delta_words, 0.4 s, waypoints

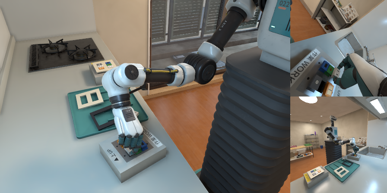R -50 539 485, -15 98 -13, 57 -2 -82, 12, tips 14 28 124, 15 65 125, 7 45 64, -10 43 57, -22 42 52. Base. Camera 616, 0 57 82, 100 0 0

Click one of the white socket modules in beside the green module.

R down 4 tipaway 0 close 12t501503500i501496499m500499502r500499501l500499500 B500500500
